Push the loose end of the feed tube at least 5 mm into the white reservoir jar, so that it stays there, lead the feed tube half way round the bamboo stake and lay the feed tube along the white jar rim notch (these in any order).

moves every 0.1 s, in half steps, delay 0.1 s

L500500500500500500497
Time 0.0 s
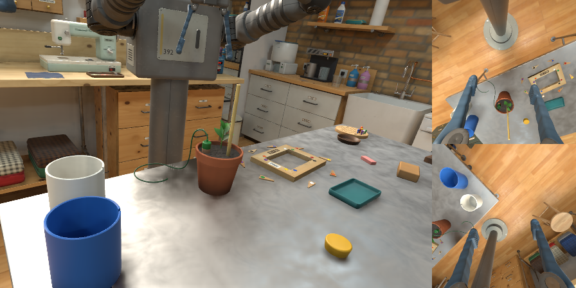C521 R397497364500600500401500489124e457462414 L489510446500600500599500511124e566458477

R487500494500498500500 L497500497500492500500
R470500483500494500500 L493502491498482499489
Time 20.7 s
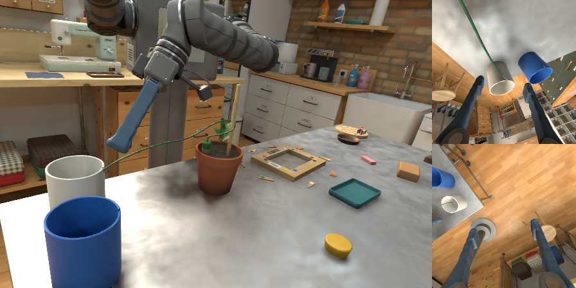C521 R371497350500600500404500471124e430460403 L460544362464584459522465409098e530504455

L492386548505500493500
L492404546505500493500
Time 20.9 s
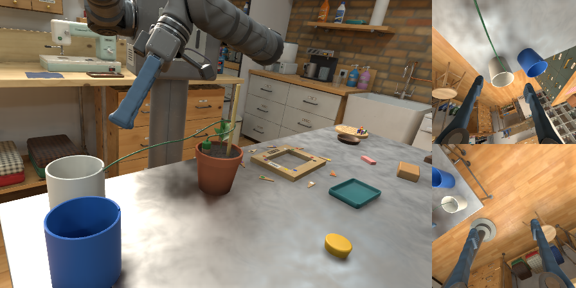C521 R371497350500600500404500471124e430460403 L459535365465585460522466409098e532499455

L493428538504500495500
L496454524
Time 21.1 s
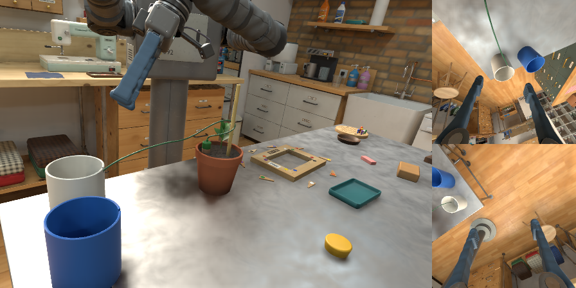C521 R371497350500600500404500471124e430460403 L459527369467586461522466408098e534493455

L495476513503500499503
L498490506
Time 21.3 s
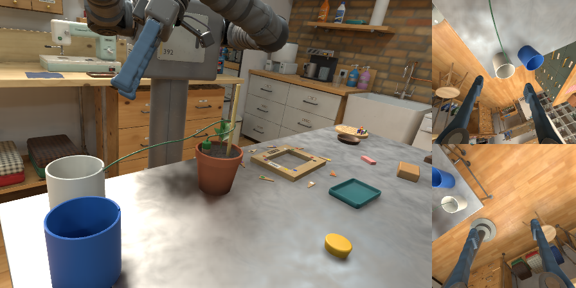C521 R371497350500600500404500471124e430460403 L458523371467586461521467408098e534489455

hold
hold
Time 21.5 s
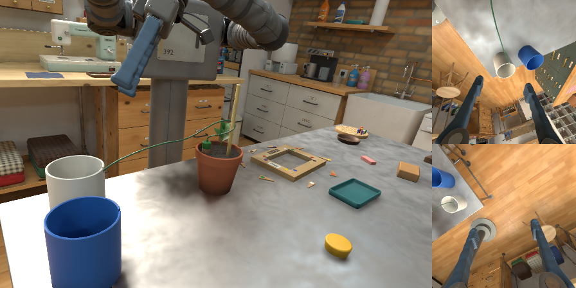C521 R371497350500600500404500471124e430460403 L458523371467586462521467408098e534488455

hold
hold
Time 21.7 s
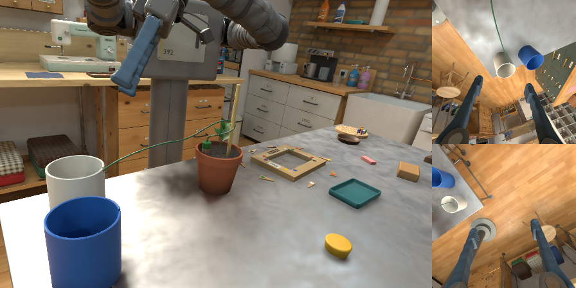C521 R371497350500600500404500471124e430460403 L458523371467586462521467408101e534488455

hold
hold
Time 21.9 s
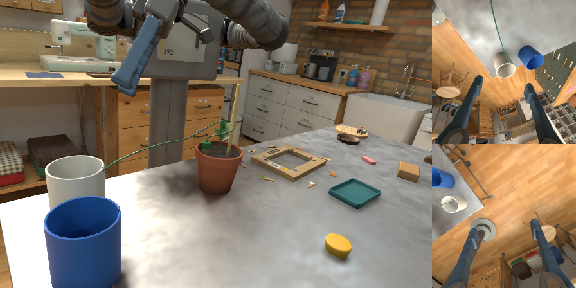C521 R371497350500600500404500471124e430460403 L458523371467586462521467408101e534488455

hold
hold
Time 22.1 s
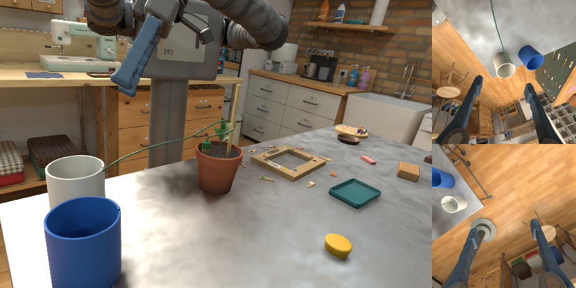C521 R371497350500600500404500471124e430460403 L458523371467586462521467408101e534488455

hold
hold
